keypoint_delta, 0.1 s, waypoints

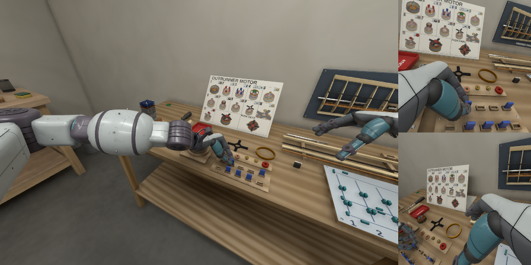R 414 265 368, -66 74 15, 24 1 97, 119, tips 21 -14 152, 30 130 154, 6 130 155. L 126 412 442, 63 75 -22, -32 -1 -95, 0, tips 21 -46 153, 24 -69 155, 9 -54 93. Base. Head 29 32. Camera 442, 0 54 84, 100 0 0

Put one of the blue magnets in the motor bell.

R499499499502502501504501501t500500500i500500500m500500500 L500500500t501489496i502510496m500501496 B500500500 E495500
